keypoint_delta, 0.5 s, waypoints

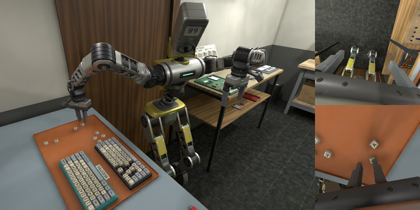R -384 569 859, 1 100 0, -97 1 23, 25. L 358 375 768, 0 100 0, -82 0 -57, 110. Base. Camera 619, 2 47 88, 100 -4 0

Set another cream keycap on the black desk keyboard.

R490512509498500504496499496 L500500500 B500500500
